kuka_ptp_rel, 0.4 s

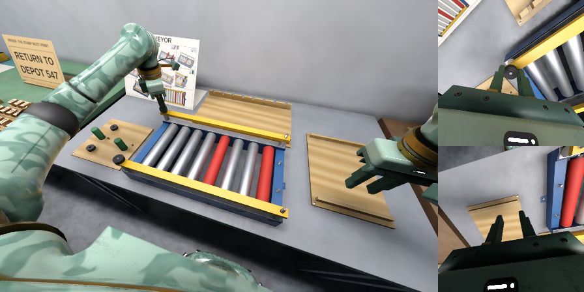R joints 142 55 -126 130 132 -90 92, 399 -243 157, 1 -1 -100, 0 100 -1, 33. L joints 75 49 -47 85 125 -142 -148, 560 368 118, 1 1 -100, -76 -65 -1, 27. Torso joints 247. Base. Head 17 52. Camera 177 22 466, 59 18 -78, 30 -95 0

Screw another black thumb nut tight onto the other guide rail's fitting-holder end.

L: PTP_REL {A1 0.04, A2 0.10, A3 -0.01, A4 -0.04, A5 0.22, A6 0.00, A7 0.02}
L: GRIP(43.1)
